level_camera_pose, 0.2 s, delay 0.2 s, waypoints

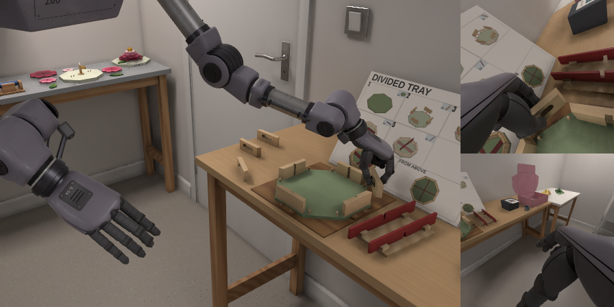R -185 430 615, 28 86 42, 82 0 -57, 96, tips 15 -12 123, 26 105 124, 5 106 125, -16 106 122, -40 102 103. L 372 561 988, 3 100 -1, -98 3 18, 8, tips 15 -35 124, 21 -59 125, 5 -57 125, -12 -42 56, -28 -39 52. Base. Camera 610, -1 43 90, 100 1 0
R454608404528586542582500443096t500500500i500500500m500500500r500500500l500500500 L593640497503600499402503518008t500500500i500500500m500500500r500500500l500500500 B500500500

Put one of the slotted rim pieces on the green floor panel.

R454608404528587541583500443096 L591640497504600499402504522000t502478491i499511496m500513494r500501500l500501501 B500500499
